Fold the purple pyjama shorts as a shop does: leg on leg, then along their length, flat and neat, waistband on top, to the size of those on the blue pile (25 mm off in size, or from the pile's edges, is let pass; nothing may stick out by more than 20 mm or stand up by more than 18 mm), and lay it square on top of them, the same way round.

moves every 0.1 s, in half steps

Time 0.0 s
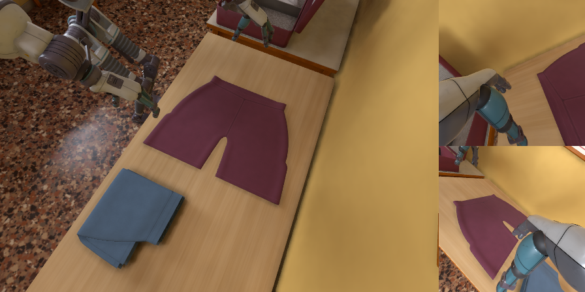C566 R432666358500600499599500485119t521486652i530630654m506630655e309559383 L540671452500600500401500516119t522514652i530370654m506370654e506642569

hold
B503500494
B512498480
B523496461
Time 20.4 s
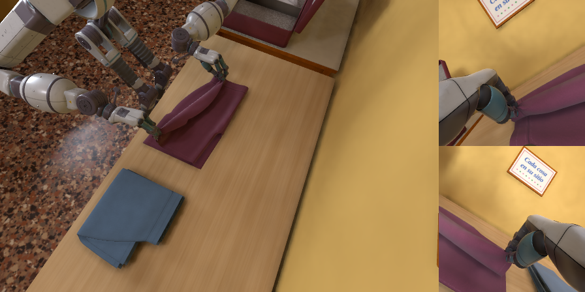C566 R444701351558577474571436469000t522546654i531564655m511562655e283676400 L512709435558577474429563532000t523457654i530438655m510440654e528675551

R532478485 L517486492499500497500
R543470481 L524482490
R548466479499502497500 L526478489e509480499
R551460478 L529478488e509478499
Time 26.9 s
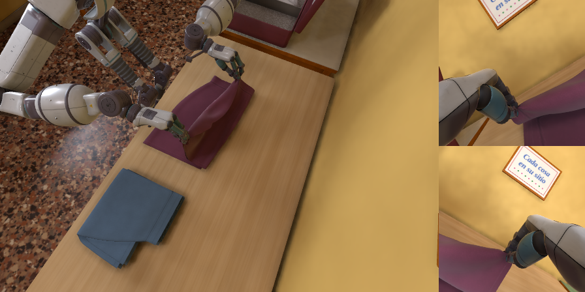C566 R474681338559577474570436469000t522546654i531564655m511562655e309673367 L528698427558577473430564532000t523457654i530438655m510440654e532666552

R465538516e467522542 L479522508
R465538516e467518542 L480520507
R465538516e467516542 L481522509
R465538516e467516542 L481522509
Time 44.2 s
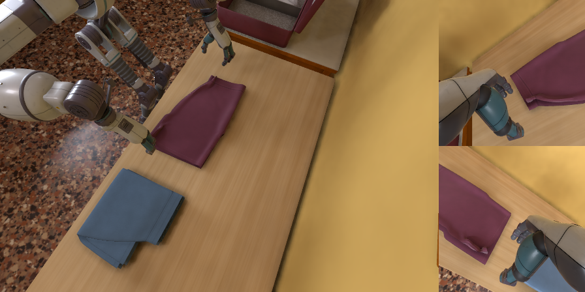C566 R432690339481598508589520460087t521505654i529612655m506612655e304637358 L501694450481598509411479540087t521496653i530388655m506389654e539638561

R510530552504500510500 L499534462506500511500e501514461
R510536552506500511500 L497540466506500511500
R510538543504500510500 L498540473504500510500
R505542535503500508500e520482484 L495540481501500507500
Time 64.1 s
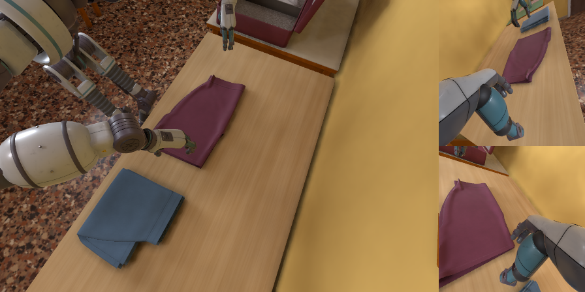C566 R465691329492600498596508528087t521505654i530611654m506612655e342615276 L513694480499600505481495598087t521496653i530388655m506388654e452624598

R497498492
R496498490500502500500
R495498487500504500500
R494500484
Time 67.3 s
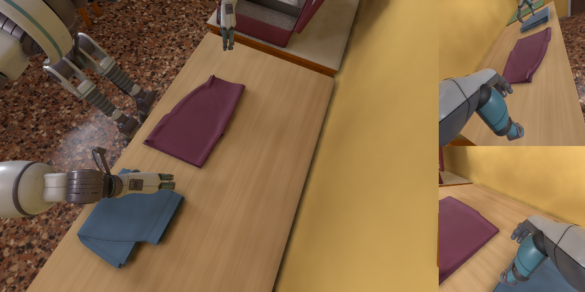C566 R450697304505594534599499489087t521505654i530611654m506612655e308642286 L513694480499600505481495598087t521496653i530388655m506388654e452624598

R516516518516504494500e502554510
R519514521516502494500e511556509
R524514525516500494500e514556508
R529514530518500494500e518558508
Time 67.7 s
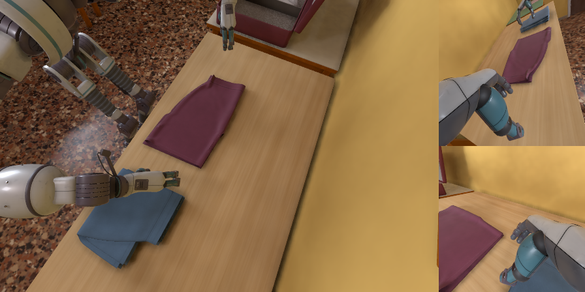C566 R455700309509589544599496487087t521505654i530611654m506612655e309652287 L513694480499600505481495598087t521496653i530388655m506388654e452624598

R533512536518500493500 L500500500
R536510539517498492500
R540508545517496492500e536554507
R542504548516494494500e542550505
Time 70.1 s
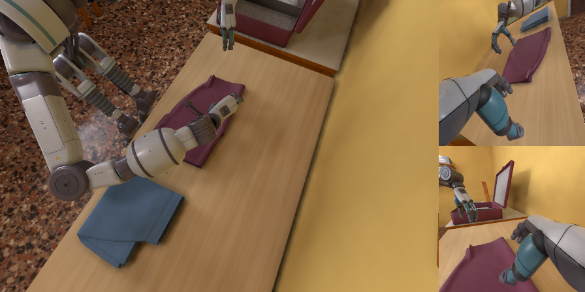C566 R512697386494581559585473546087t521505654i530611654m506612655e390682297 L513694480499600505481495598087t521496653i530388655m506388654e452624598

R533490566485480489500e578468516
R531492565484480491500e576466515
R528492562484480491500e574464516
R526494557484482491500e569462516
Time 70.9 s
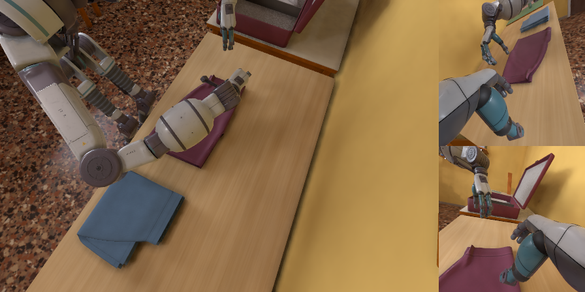C566 R522695408491593537566478572087t521505654i530611654m506612655e419667304 L513694480499600505481495598087t521496653i530388655m506388654e452624598

R519496538483484493500e552456520
R516496535483486493500e549456518
R515498530483488493500e543456516
R512498527483488493500e541458517
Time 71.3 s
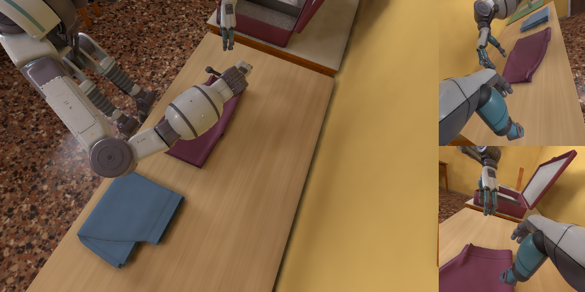C566 R525695414493597525558484580087t521505654i530611654m506612655e429658307 L513694480499600505481495598087t521496653i530388655m506388654e452624598

R513496525485488494500e538458518
R512498523485488494500e532460516
R511498520487488495500e532462518
R510498517487490495500e528464516
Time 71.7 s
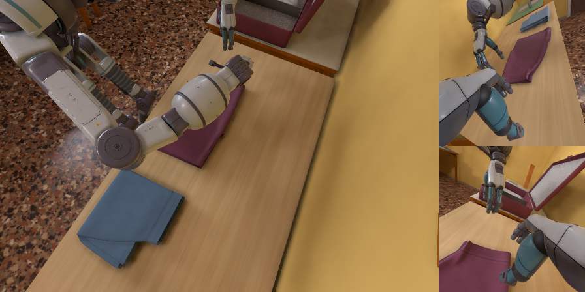C566 R528694418495599515550490586087t521505654i530611654m506612655e436650311 L513694480499600505481495598087t521496653i530388655m506388654e452624598

R510498513487492495500e524466515
R511498511489492495500e522468514
R509498508489492495500e519472512
R508498508491494496500e517474511
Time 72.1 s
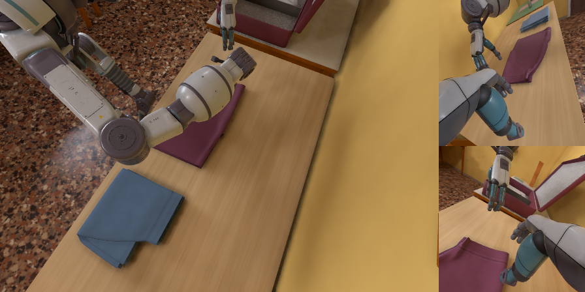C566 R530694420498600507545495589087t521505654i530611654m506612655e441644314 L513694480499600505481495598087t521496653i530388655m506388654e452624598

R505498509491494496500e515476511
R506498507493496497500e513478510
R505500504494496498500e511484509
R504500502494496498500e508486506
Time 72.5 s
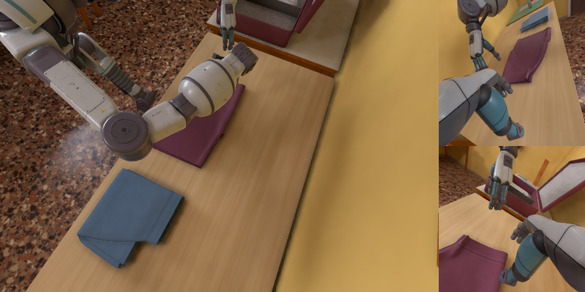C566 R531694421499600502542498591087t521505654i530611654m506612655e443640316 L513694480499600505481495598087t521496653i530388655m506388654e452624598

R504498502e507488505
R503498503496498498500
hold
hold
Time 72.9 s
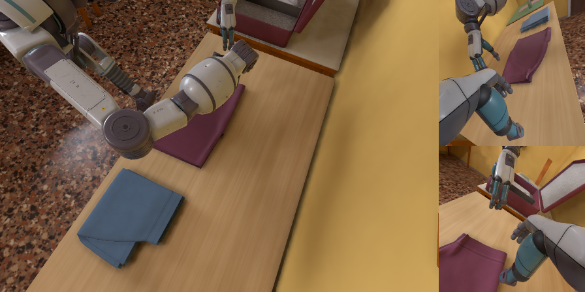C566 R532693421500600500541500591087t521505654i530611654m506612655e445638317 L513694480499600505481495598087t521496653i530388655m506388654e452624598

hold
R500502500i500498500m500499500 L497502492500502500500i500501500m500502500
Rt500504500i500494500m500495500 L494504482498506499500t500496500i500505500m500505500
R500506500t500507500i500491500m500492500 L492508473497510501500t500492500i500508500m500508500
R502506501t500510500i500490500m500490500 L491512466496514500500t500490500i500510500m500510500
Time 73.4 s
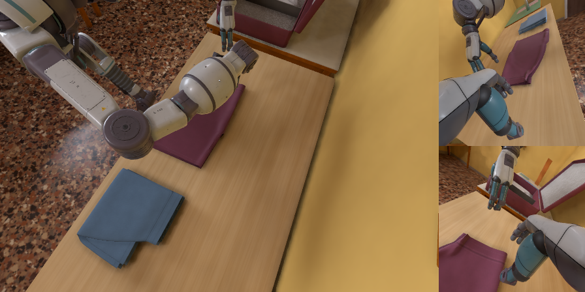C566 R532694421500600500541500591079t521508654i530606654m506608655e444638317 L512695477499600504485496599080t521493653i530393655m506392654e454625597

R501510503t500510500i500489500m500489500 L486516455496518500500t500489500i500511500m500511500
R502508505t500510500i500489500m500489500 L484516445493522501500t500490500i500511500m500511500
R500510504499500502500t500509500i500489500m500489500 L482516440493522501500t500490500i500511500m500511500e547514472
R503510503t500509500i500494500m500489500 L482518440493522501500t500491500i500511500m500511500
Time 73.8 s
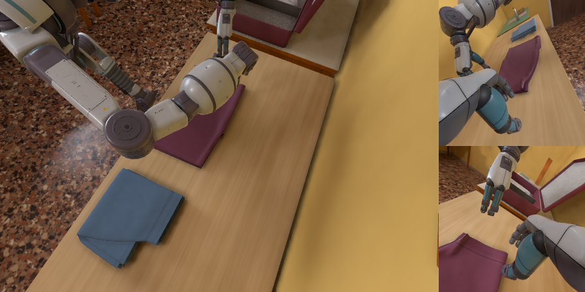C566 R532696422500600500541500591053t521520654i530592655m506594655e445639318 L509698467499600500499500600054t521480653i530406655m506406654e462628592

R501510503t500509500i500495500m500494500 L482516440494522499500t500491500i500505500m500505500
R500508504498500499500t500499500i500499500m500499500 L480518439493524501500t500497500i500504500m500504500
R500508504t500508499i500492499m500496499 L483518443493522501500t500497500
R502508505t500501500i500499500m500498500 L483518443493522501500t500498499i500503499m500501500
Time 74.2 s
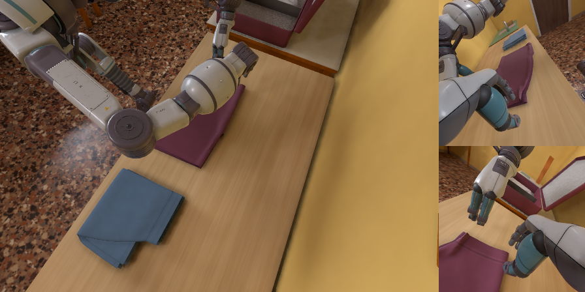C566 R532698422499600499541501591042t521525653i530587654m506588655e446640319 L505701454498600496515504599040t521473654i530413655m506413654e471632585

R503510503t500505500i500499500 L483518443493522501500t501489497i500508498m500504499
R500510504t501511498i500494499m500496499 L481518442493522501500t500498500i500500501m500501500
R500510504t500502500i500500501m500500499 L482516445494522499500t500495500i500502500m500502500
R500510504i500501500m500501500 L484516450494520499500t499504502i500496501m500499501e537520459
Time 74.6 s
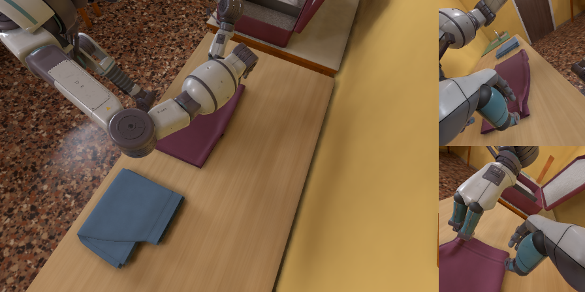C566 R532700423499600499541502591028t522535652i530582654m506584654e446641320 L502705443497600492530509595032t522468653i530416655m506415654e480637577

R503510503t499495501 L487514458496516500500t500502501e533514464
R501510503497500501500 L489510465496512500500e526510470
R500510504i500501500 L492508473497510501500
R502508505 L494508482497508501500
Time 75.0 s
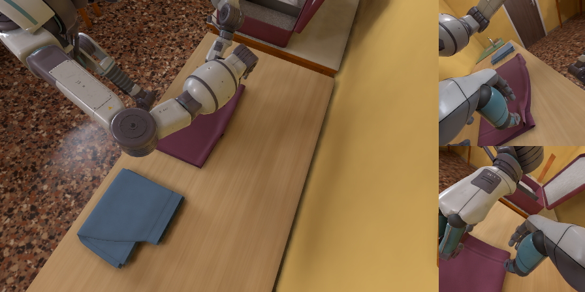C566 R533702424499600498541503591036t521530653i530586654m506586655e447641321 L499707435496599490539511591035t522470654i530414655m506414655e486640570

R500510504 L492520492
R501510503 L492530499
R501510503 L490534504
R503510503 L487530505
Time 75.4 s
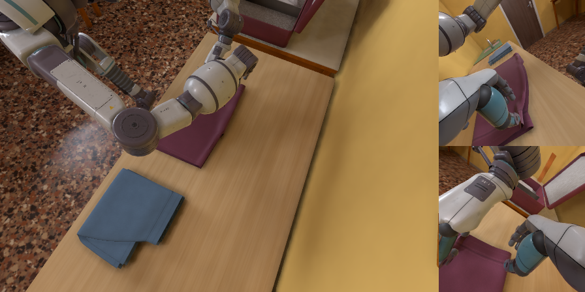C566 R533704425499600497541503591036t521530653i530586654m506586655e447642321 L498712434495599489541512591035t522470654i530414655m506414655e486642569

R500510504 L486526507
R500510504e505494504 L489524506
R500510504497500501500e506496507 L491522505
R502508505e504500506 L495518502
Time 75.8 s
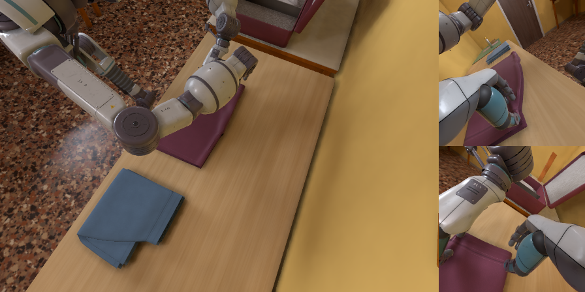C566 R533705425499600497541503591036t521530653i530586654m506586655e448642322 L495717435495599489540512591035t522469654i530414655m506414655e485644570

R500510504e504506506 L497514501
R503510503e503502503 Lt500502500
R503512503 L500500500
R503512503 L501490498
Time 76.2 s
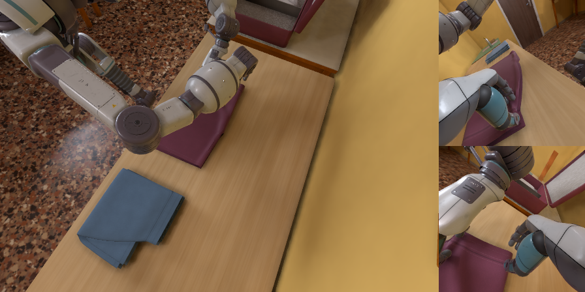C566 R533707426498600496541504591036t521530653i530586654m506586655e449643323 L495717436495599490541511591034t521469653i530414655m506414655e485644570

R501510503 L506478496t500503500
R501508503 L513468495t500502500
R501508503 L522472500500500500500t500501500
R501510503499500502500 L530486506t500499500
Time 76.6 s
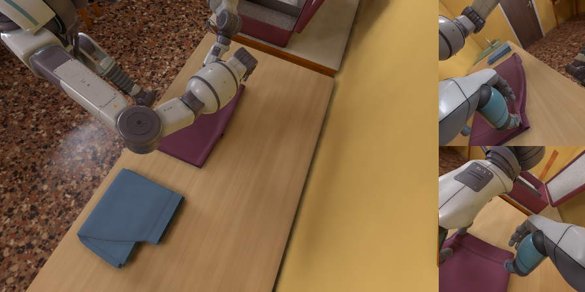C566 R534709427498600496541504591036t521530653i530586654m506586655e449644324 L497713435495599489540512591037t521471653i530414655m506414655e485643570

R503508503 L543494512503500499500e506488496
R503506503 L550494515505500498500
R501504503498500499500 L547492511
L534496508503500499500
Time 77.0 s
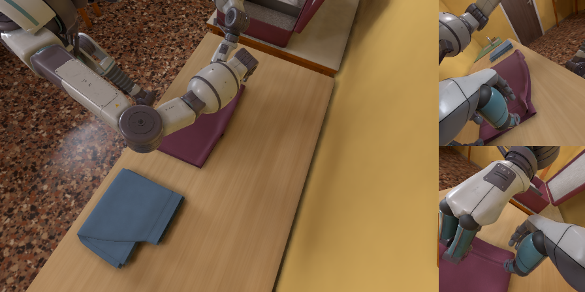C566 R534711427497600496541505591036t521530653i530586654m506586655e450645325 L506711438496600491541509591036t521471653i530414655m506414655e487641569

R499500502 L517498505
hold
hold
hold
R500504500 L500502500
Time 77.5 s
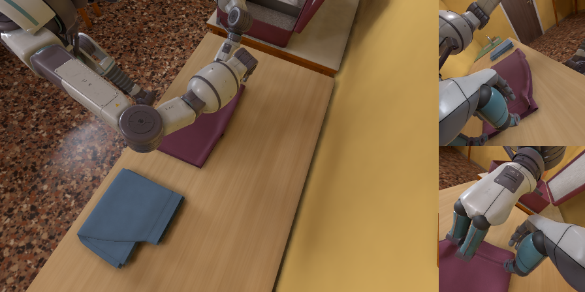C566 R534711428498600495541505591036t521530653i530586654m506586655e450645325 L509711438496600492541509591036t521471653i530414655m506414655e487641569

R500508500 L500506500
R500512500 L500512500
R500514500 L500516500
R499518502 L500520500
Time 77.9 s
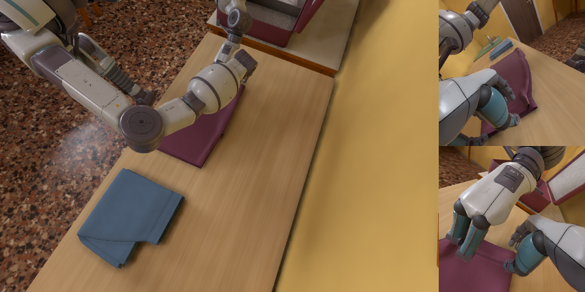C566 R534713428498600495541505591036t521530653i530586654m506586655e450646325 L509713438496600492541509591036t521471653i530414655m506414655e487642569

R499522502 L500522500
R500522500 L500522500
R500520500 L500520500
R502518501 L500518500
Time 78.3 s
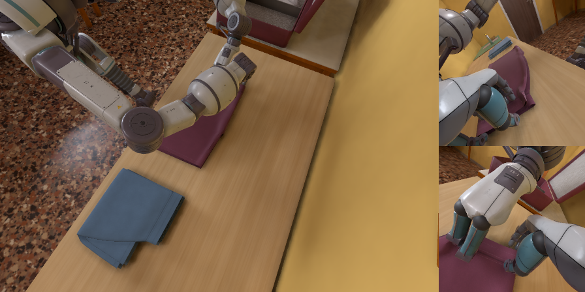C566 R534717428498600495541505591036t521530653i530586654m506586655e449648326 L509717438496600492541509591036t521471653i530414655m506414655e487643568

R502514501 L499514502
R500512500 L501510503
R500508500 L502508501m500499500
hold
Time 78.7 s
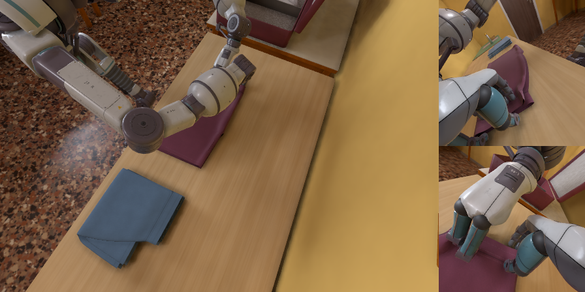C566 R534719428498600495541505591036t521530653i530586654m506586655e449650326 L509719439496600492541509591036t521470653i530414655m506414655e487644568

hold
R501506498499500502500t500503500i500499500m500498500e502492501 L498508499495500502500t500499500i500502500m500502500
R500506496497500503500t500506500i500496500m500495500 L499508497490500504500t500495500i500505500m500505500
R499506493m500495500 L499508497490500504500t500495500i500505500
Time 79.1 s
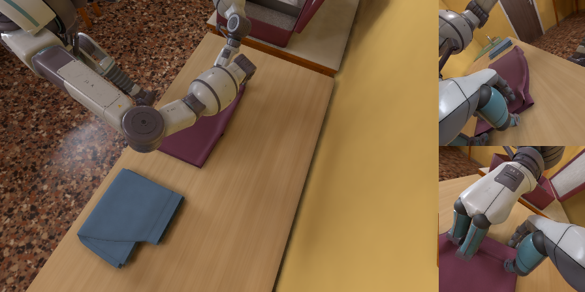C566 R534719428497600494541506591035t521530653i530586654m506585655e450648327 L509719438496599490540511591036t521471653i530415655m506415654e486644569

R499506493497500501500t500505500i500496500m500495500 L498510495492500503500i500505500m500505500
R499506493497500501500t501506500i500496500m500495500 L497510492494500504500t500494500i500505500m500505500
R499506493497500501500t501505500i500496500m500495500 L497512492493500506500i500505500m500505500
R499506493497500501500t500505500i500496500m500495500 L497512492491502505500t500494500i500506500m500505500
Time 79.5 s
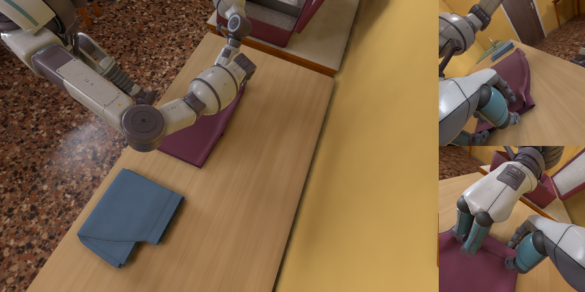C566 R533719426496600491541509591022t521537654i530580654m506578655e450647327 L508718437494599486540516590025t521467654i530422655m506422655e486645569

R499506493497500503500t500506500i500496501m500494500 L496512494490502504500t500494500i500506500m500505500
R499506493497500503500i500496500m500494499 L497512492490500504500t500493500i500506500m500505500
R499506493495500502500t500506500i500495500m500494500 L499514493489500506500t501493500i500506500m500505500
R497508492494500504500t500507499i500493499m500494499 L497512492t501493500i500506500m500505500
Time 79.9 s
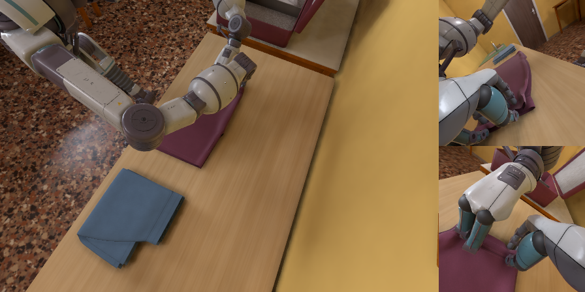C566 R533719425495599489541512591012t521542654i530576655m506572655e451646327 L508718436491598480540522589013t521462654i530429655m506428655e485647570

R499506493491500505500t500507500m500495500 L497512492t500493500i500507500m500506500
R499508493491500505500t500507500i500494500m500494500 L495512491t500493499i500507499m500506499
R499506493492500503500t501507499i500495500m500495500 L496510494t500493500i500508499m500506500
R500508496495500502500t501502499i500494500m500494499 Lt500493500m500506500
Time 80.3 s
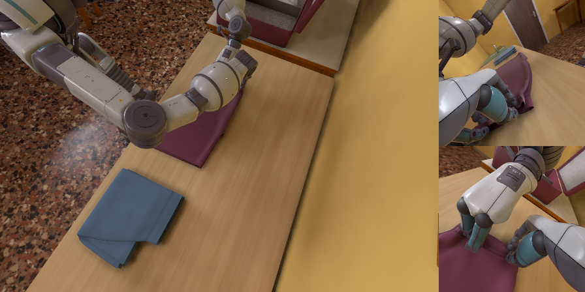C566 R532719424493598484540518590003t521546655i530571655m506567656e452644329 L507718435490597479540523589001t521456654i530435655m506434655e485647569

R500508496t501504499i500498499 L497510497t501498499m500505500
Rt502519494i499490496m501494497 Lt501489496i500507497m500504498
Rt504534487i499483492m501491494 Lt503473490i499517493m501508495
Rt505542481i499476489m501487493 L499510497t505460484i498524489m501512493
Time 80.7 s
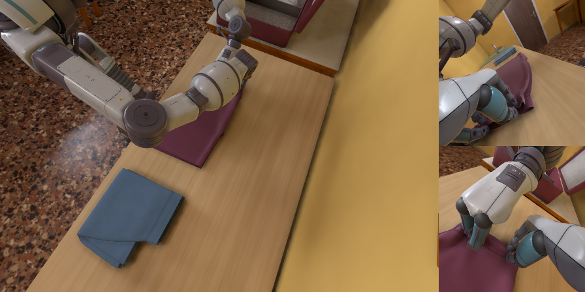C566 R532719424492598482540519590000t521547654i530569655m506566655e452644329 L507718435490597479540523589000t520455654i530437655m506438654e485647569

Lt506458481i498527487m501512493
Lt506460482
Lm503512494
hold
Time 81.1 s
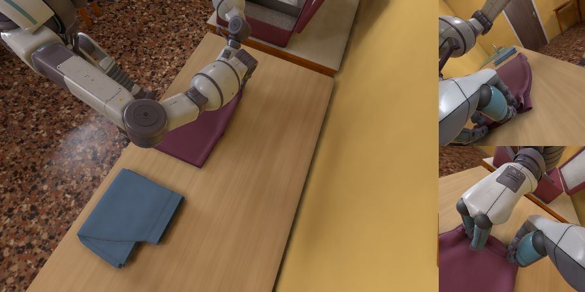C566 R532719424492598482540519590000t520548654i527569654m505565655e452643329 L507719435490597478540524589000t518453653i530438655m504438654e485647569

hold
Lt507461482
hold
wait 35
R502500496 L496500498
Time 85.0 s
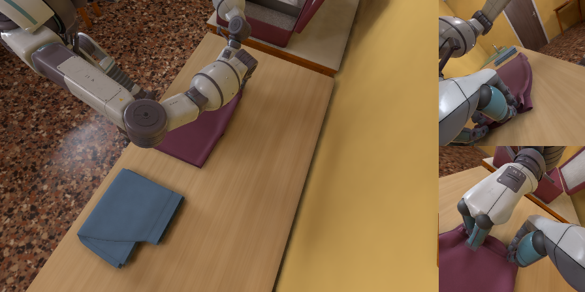C566 R532719424492598482540519590000t520548654i527569654m505565655e452643329 L507719435491597478540524589000t519453653i530438655m508436655e485648569

R502492494 L497492497
R501482492 L496482494
R498472488 L493472491e504486500
R493462482 L488462482e508484497
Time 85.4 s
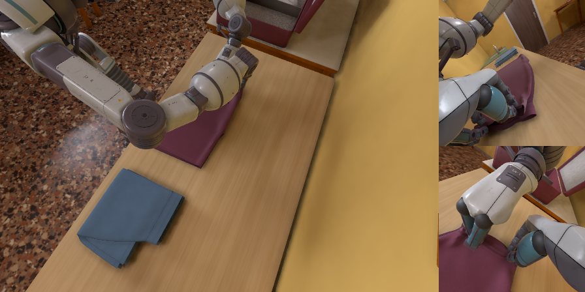C566 R532715423492598482540519590000t520548654i527569654m505565655e452642328 L507714433490597478540524589000t519453653i530438655m508436655e485646569

R489456474 L487456475503500499500e513484490
R488454467 L485456470e514488488
R488456467502500501500 L487456469e515490485
R488456467 L485460470502500501500e516490483
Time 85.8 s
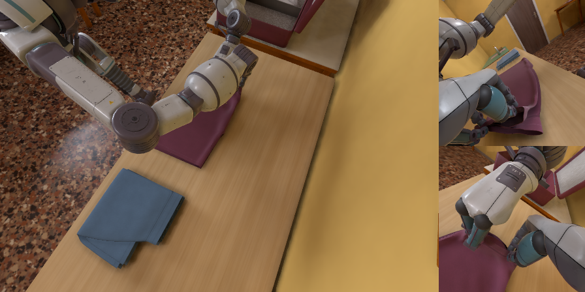C566 R529706417492598483540518590000t520548654i526569654m505565655e449637322 L504705427491597479540523589000t519453653i530438655m508436655e488644566

R488458467503500499500 L485460470e517490481
R489460465 L485462468e518490479
R488466467 L487464469502500501500e519488480
R491470470 L488470473503500499500e517490481
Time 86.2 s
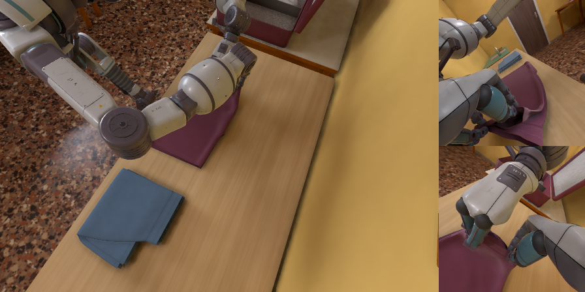C566 R526699411493599484540517590000t520548654i526569654m505565655e444634316 L502698421491598481540521589000t519453653i530438655m508436655e492641562

R493476475 L490478478
R495480481 L492484483
R495486485500502500500 L492488488
R498492490
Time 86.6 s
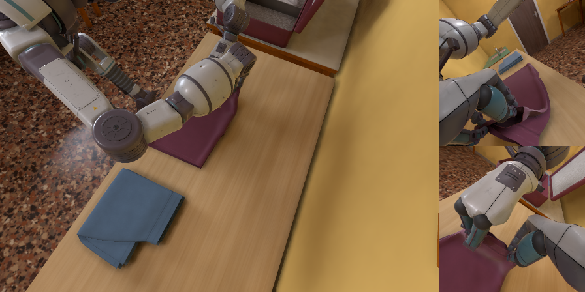C566 R525696407493599485541517590000t520548654i526569654m505565655e442632313 L500695418492598481540521589000t519453653i530438655m508436655e494641560

L499498497
hold
hold
hold
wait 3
